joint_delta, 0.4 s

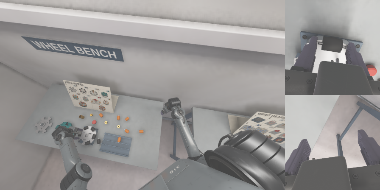R joints -20 -6 17 112 0 -91 -16, 300 -330 982, 0 0 -100, -3 -100 0, 94. L joints 27 9 20 43 6 -72 23, 525 435 906, 0 0 -100, 77 -64 0, 57. Torso joints 698. Base. Camera 212 -30 1809, 36 -21 -91, -50 -87 0

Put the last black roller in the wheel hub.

L438478488671528398505500 B500500500
